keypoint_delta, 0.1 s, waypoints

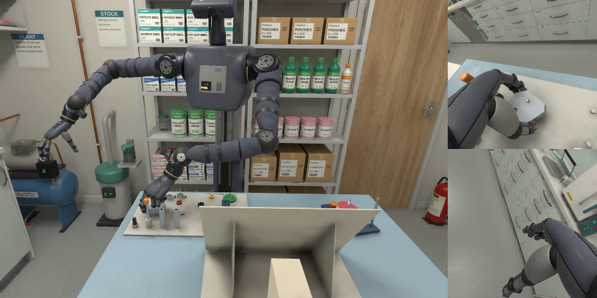R -676 430 1024, 0 100 0, -70 0 -71, 96, tips 15 -12 123, 21 106 124, 4 106 125, -13 107 122, -28 104 102. L -260 573 865, -14 98 16, 72 -1 70, 55, tips 15 -11 124, 24 -79 125, 7 -84 125, -10 -40 62, -21 -40 56. Base. Camera 615, 0 37 93, 100 -1 0

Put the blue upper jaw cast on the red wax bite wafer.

R500500501501500498501500498t500500500 L501490501488502488508500507t502470495i499516498m500516497r500500497l500500498 B500500501
